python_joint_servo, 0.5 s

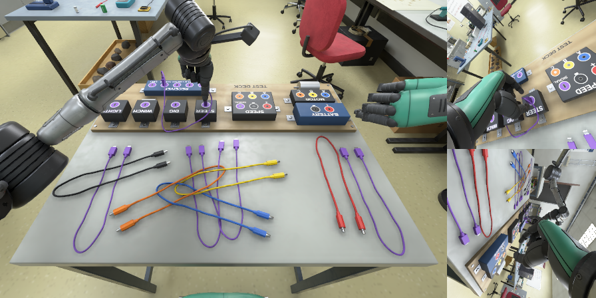R joints 124 99 -114 117 134 -46 -125, 490 -301 130, 80 18 -58, -24 97 -3, 12, tips 15 27 124, 15 66 125, 7 43 74, -10 40 66, -21 39 60. L joints 75 20 -55 90 31 -95 55, 616 50 89, -1 1 -100, -99 -10 1, 13, tips 15 -27 124, 15 -67 125, 7 -44 70, -10 -40 65, -21 -40 56. Torso joints 198. Base. Head 0 40. Camera 162 0 399, 64 0 -77, 0 -100 0
right.servo_j([2.161, 1.731, -1.983, 2.048, 2.333, -0.810, -2.182])
right.gripper.move(0.012)
right.move_thumb(0.015, 0.027, 0.124)
right.move_index(0.015, 0.066, 0.125)
right.move_middle(0.007, 0.043, 0.074)
right.move_ring(-0.010, 0.040, 0.066)
right.move_little(-0.021, 0.039, 0.060)
left.servo_j([1.316, 0.343, -0.969, 1.574, 0.549, -1.655, 0.964])
left.gripper.move(0.013)
left.move_thumb(0.015, -0.027, 0.124)
left.move_index(0.015, -0.067, 0.125)
left.move_middle(0.007, -0.044, 0.070)
left.move_ring(-0.010, -0.040, 0.065)
left.move_little(-0.021, -0.040, 0.056)
torso.move(0.198)
base.move(0.000, 0.000, 0.000)
head.move(0.000, 0.697)

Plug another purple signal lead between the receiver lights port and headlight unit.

right.servo_j([2.131, 1.388, -1.930, 2.165, 1.738, -0.685, -1.388])
right.move_middle(0.006, 0.043, 0.074)
left.servo_j([1.274, 0.551, -1.023, 1.907, 0.534, -1.575, 0.801])
left.move_thumb(0.015, -0.028, 0.125)
left.move_index(0.015, -0.066, 0.125)
left.move_middle(0.006, -0.044, 0.073)
left.move_ring(-0.010, -0.040, 0.066)
left.move_little(-0.021, -0.040, 0.058)
head.move(0.003, 0.695)
